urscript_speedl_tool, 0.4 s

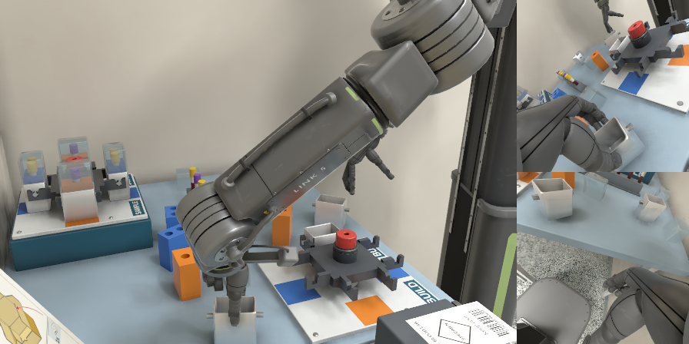R 272 449 1082, 38 90 -22, -92 39 0, 81, tips 13 -10 103, 18 89 104, 3 90 105, -11 90 102, -24 88 86. L -33 410 554, 0 100 1, 1 1 -100, 39, tips 13 -12 105, 20 -64 106, 5 -64 105, -8 -34 56, -18 -33 50. Base. Camera 1287, 0 36 93, 100 0 0

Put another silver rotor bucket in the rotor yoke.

speedl(in_tool([0.000, 0.000, 0.000, 0.00, 0.00, 0.00]), a=5) # right
rq_move(0) # right
set_thumb([0.000, 0.000, 0.000]) # right
set_index([0.000, 0.000, 0.000]) # right
set_middle([0.000, 0.000, 0.000]) # right
set_ring([0.000, 0.000, 0.000]) # right
set_little([0.000, 0.000, 0.000]) # right
speedl(in_tool([0.000, 0.000, 0.000, 0.00, 0.00, 0.00]), a=5) # left
rq_move(188) # left
set_thumb([0.002, -0.030, -0.007]) # left
set_index([-0.002, 0.018, -0.004]) # left
set_middle([0.001, 0.012, -0.004]) # left
set_ring([0.000, -0.002, -0.005]) # left
set_little([-0.003, 0.000, -0.005]) # left
set_base([0.000, 0.000, 0.000])
